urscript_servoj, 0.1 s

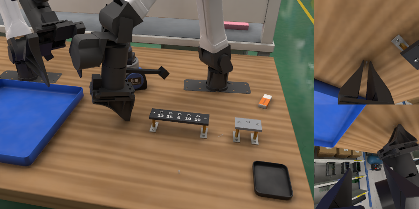R joints 45 -24 134 18 92 -1, 297 -72 137, 58 54 -61, -70 72 -3, 75. L joints 51 14 113 44 88 -15, 260 61 13, 7 -14 -99, 92 40 0, 13. Camera 892 211 469, -83 -9 -55, -11 99 0
servoj([0.7824, -0.4272, 2.3372, 0.3130, 1.5973, -0.0170]) # right
rq_move(0) # right
servoj([0.8902, 0.2445, 1.9729, 0.7707, 1.5325, -0.2696]) # left
rq_move(211) # left

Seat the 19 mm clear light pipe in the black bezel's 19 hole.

servoj([0.8902, 0.2453, 1.9728, 0.7764, 1.5360, -0.2696]) # left
